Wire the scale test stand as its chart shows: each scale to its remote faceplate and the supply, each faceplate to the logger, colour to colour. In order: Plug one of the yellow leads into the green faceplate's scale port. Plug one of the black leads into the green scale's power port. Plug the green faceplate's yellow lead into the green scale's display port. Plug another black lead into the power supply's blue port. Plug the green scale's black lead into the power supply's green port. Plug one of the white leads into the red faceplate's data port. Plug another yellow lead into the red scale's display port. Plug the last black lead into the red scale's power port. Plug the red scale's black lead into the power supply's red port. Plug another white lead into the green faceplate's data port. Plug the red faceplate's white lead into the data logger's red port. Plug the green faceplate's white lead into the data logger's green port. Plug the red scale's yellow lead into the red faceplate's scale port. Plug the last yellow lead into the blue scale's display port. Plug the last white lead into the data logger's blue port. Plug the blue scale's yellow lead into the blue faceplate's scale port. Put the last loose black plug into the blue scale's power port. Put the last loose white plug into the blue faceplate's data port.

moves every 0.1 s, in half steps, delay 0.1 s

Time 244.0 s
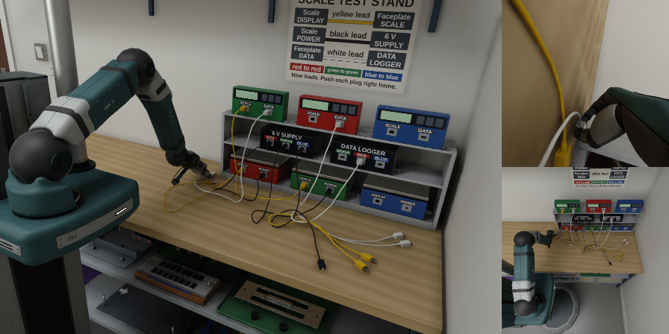C522 R467642583570564531464493593002t515535623i516558624m507545565e425531498

hold
hold
hold
hold
hold
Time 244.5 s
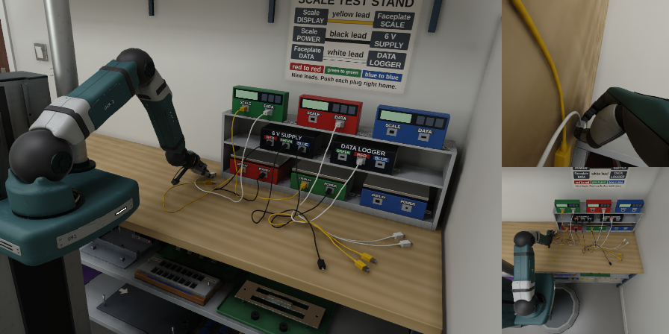C522 R467642583570564531464493593001t515535623i516557624m507545565e425531498

hold
hold
hold
hold
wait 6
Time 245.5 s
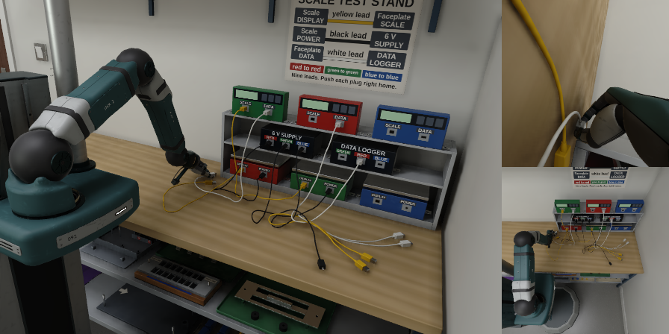C522 R467642583570564531464493593001t515535623i516557624m507545565e425531498

hold
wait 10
Rt502503500
hold
hold
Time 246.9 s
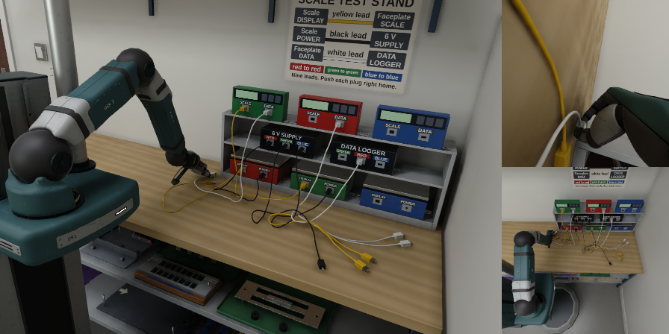C522 R467642583570564531464493593001t515535624i516557624m507545565e425531498

Ri500496499
Rt501504499m500500499
R500494500
R499484498i501495499
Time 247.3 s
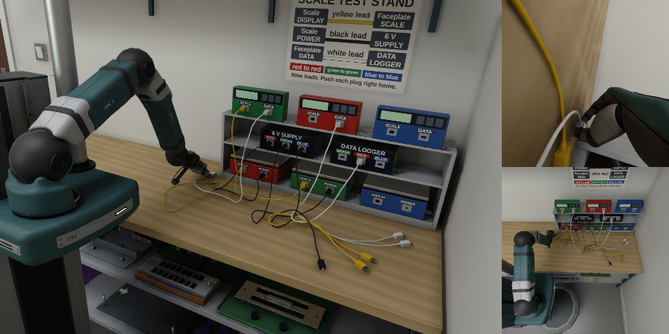C522 R467641583570564531464493593001t515535624i516558624m507545564e425531498

R495462491500498496500
R492440479498494492500
R489426460494492485500
R487420443488488479500t501505498i501493498
